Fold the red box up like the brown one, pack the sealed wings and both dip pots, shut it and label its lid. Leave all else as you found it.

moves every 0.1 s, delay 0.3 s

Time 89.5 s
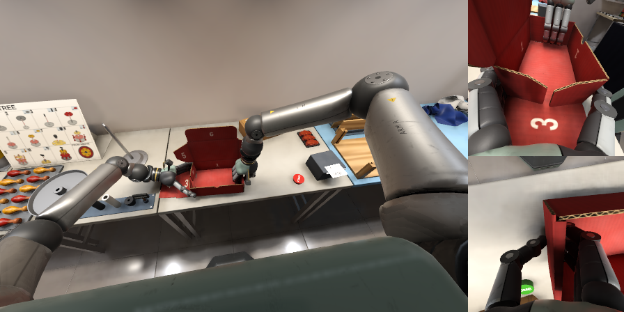C552 R512658342492600500401492492004t500494642i523516645m500516645r477516646e579546329 L457656341594532507510493401126t500585639i523422645m500424646r477424645e384601266 E491552

Rt500500499i500501500m500501500r500501500
R500500499500500499500t500497499i500504500m500504500r500504500
R501500499500500499500t500497499
R501500499500500498500t500497499i500502500m500502500r500502500
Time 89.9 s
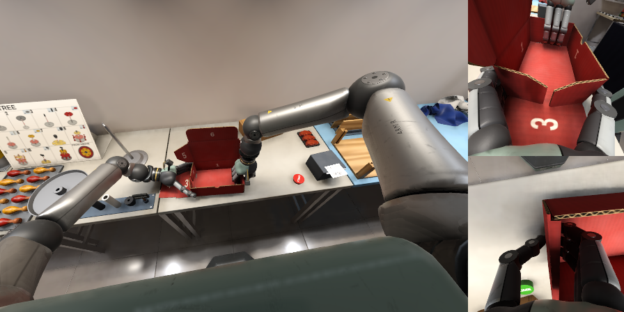C552 R512658342494600500401494492008t500491643i523518645m500518645r477517646e578546330 L457656341594532507510493401126t500585639i523422645m500424646r477424645e384601266 E491552

R501500499t500497500
Rt500492502i500500501m500500501
Rt500492503r500499501
Rt500492502i500499501
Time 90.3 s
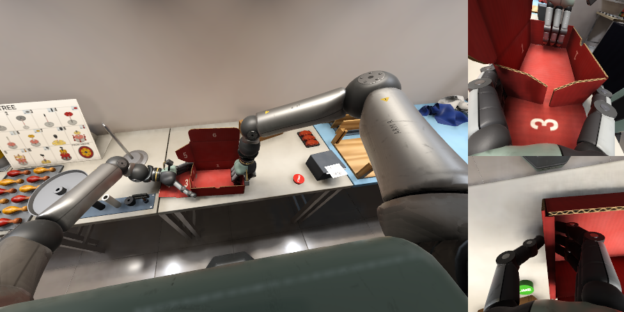C552 R512658342496600500400496492014t500489642i523521645m500521645r477521646e576546330 L457656341594532507510493401126t500585639i523422645m500424646r477424645e384601266 E491552

Rm500499501r500500501
Rt500497501
hold
hold
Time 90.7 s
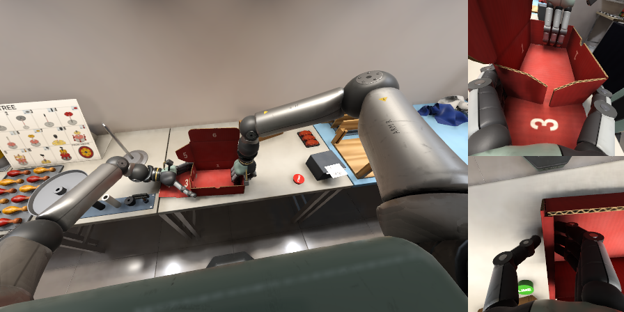C552 R512658342497600500400496492022t500481644i523521646m500521646r477520646e576546330 L457656341594532507510493401126t500585639i523422645m500424646r477424645e384601266 E491552

R502500499 L500499499
Ri500501500
hold
hold
R499492499500500505500t500499500m500501500r500501500 Lt500499500m500501500
